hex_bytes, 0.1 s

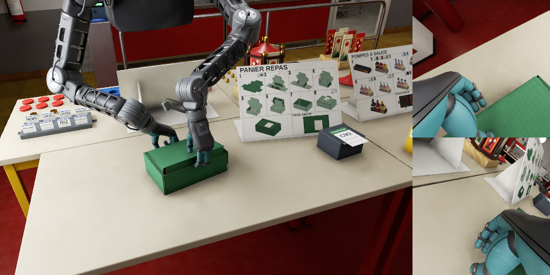R -171 645 990, 1 100 0, 85 -1 53, 25, tips 15 27 125, 23 67 125, 7 67 125, -10 40 66. L -53 576 844, -20 92 33, -49 -38 78, 42, tips 15 -18 124, 23 -75 125, 6 -75 125, -10 -41 61. Base. Camera 1474, -1 51 86, 100 3 0

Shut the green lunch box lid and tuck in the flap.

800800800800800800BE88008008008008008008008008008008008007FB7F682B8CB8048008A1800800800800800800800800800800800800800800800
